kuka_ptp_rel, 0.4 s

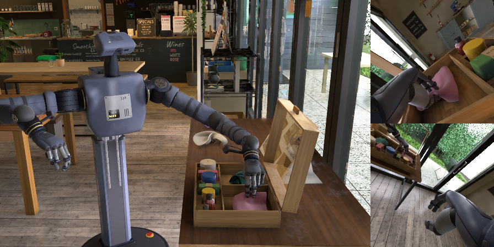R joints 104 88 -97 118 99 -49 -7, 482 -329 224, 15 9 -98, 81 57 17, 27, tips 15 26 124, 23 68 125, 6 67 125, -10 40 66, -22 40 59. L joints 51 44 -47 64 90 -38 -36, 716 317 59, 31 -18 -93, -81 47 -36, 5, tips 12 -31 125, 25 -51 125, 3 -51 126, -10 -43 56, -22 -42 51. Torso joints 678. Base. Camera 1738 -477 743, -85 43 -30, 46 89 -2

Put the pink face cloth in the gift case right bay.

R: GRIP(26.6)
L: PTP_REL {A1 -2.29, A2 0.56, A3 0.78, A4 0.45, A5 1.11, A6 1.06, A7 -1.82}
L: GRIP(0.0)
